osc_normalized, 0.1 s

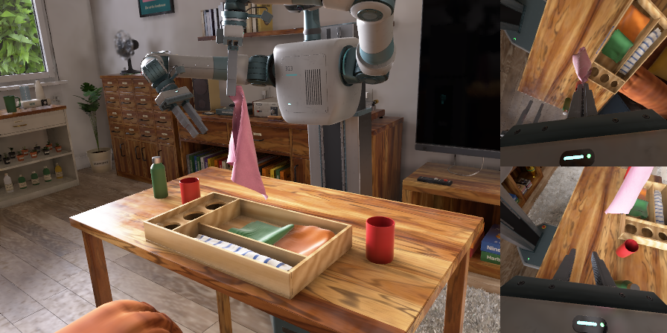R 482 -228 189, -12 61 -78, 99 14 -4, 40. L 585 27 342, 9 -8 -99, 77 64 2, 2. Base. Camera 1425 802 460, -73 -63 -28, -64 77 -6

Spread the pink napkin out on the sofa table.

[-0.006, 0.028, -0.016, -0.068, -0.003, -0.025, 0.38, -0.044, 0.059, -0.047, -0.016, 0.000, 0.031, 1.00, 0.000, 0.000, 0.000]
